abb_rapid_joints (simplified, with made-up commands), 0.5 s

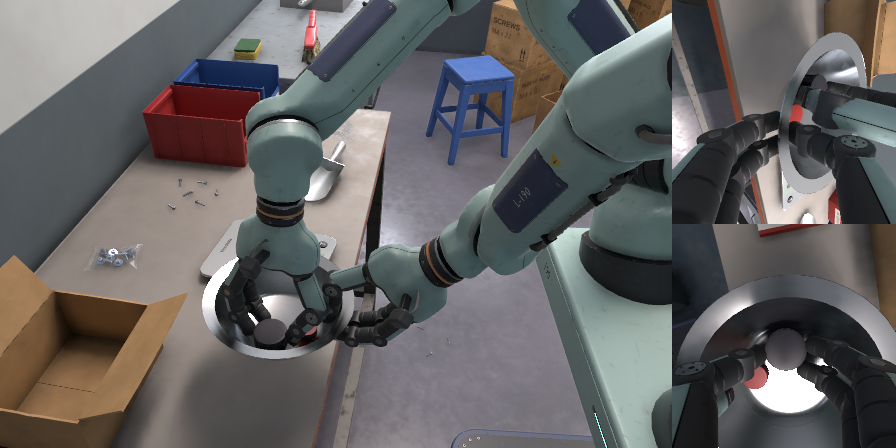R joints -26 44 -5 91 -25 52 38, 624 18 108, 8 17 -98, 93 -38 1, 37, tips 0 -31 175, 15 32 178, -15 26 177. L joints -24 32 11 139 68 -49 147, 534 6 115, 68 -12 -73, 71 -13 69, 0, tips 0 12 176, 15 -8 177, -15 -8 178. Torso joints 464. Camera 503 532 707, 5 -78 -62, -100 -7 0
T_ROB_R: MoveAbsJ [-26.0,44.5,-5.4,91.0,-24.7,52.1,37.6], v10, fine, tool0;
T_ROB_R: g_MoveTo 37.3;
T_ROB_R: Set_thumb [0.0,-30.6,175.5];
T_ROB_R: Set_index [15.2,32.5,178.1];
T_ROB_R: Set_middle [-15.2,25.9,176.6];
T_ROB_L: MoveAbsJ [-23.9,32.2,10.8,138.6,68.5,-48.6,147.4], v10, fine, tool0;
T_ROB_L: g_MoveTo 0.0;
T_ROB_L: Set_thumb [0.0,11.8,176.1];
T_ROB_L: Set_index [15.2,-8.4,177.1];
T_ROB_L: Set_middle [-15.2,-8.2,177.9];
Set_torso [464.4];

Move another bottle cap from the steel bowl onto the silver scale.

T_ROB_R: MoveAbsJ [-27.0,43.0,-6.0,90.2,-25.0,54.7,38.1], v40, fine, tool0;
T_ROB_R: g_MoveTo 22.3;
T_ROB_R: Set_thumb [0.0,-26.1,174.8];
T_ROB_R: Set_index [15.2,24.5,176.5];
T_ROB_R: Set_middle [-15.2,25.8,176.5];
T_ROB_L: MoveAbsJ [-23.9,32.2,10.8,138.7,68.2,-49.0,147.8], v10, fine, tool0;
T_ROB_L: g_MoveTo 0.1;
T_ROB_L: Set_thumb [0.0,-11.9,163.2];
T_ROB_L: Set_index [15.2,12.4,166.3];
T_ROB_L: Set_middle [-15.2,8.0,170.7];
